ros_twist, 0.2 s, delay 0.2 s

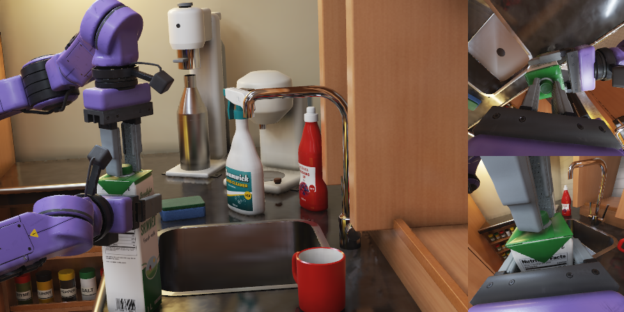R 497 -89 1092, 35 92 -15, 93 -36 1, 72. L 491 -104 1157, 0 -1 -100, -73 -69 1, 26. Camera 613 -1273 1442, 4 97 -23, 100 -5 -5

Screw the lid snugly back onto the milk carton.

right_twist: {linear: {x: 0.002, y: -0.003, z: -0.003}, angular: {x: -0.02, y: 0.02, z: -0.02}}
right_gripper: {position: 0.094}
left_twist: {linear: {x: 0.000, y: 0.000, z: 0.000}, angular: {x: 0.00, y: 0.00, z: 0.00}}
left_gripper: {position: 0.049}
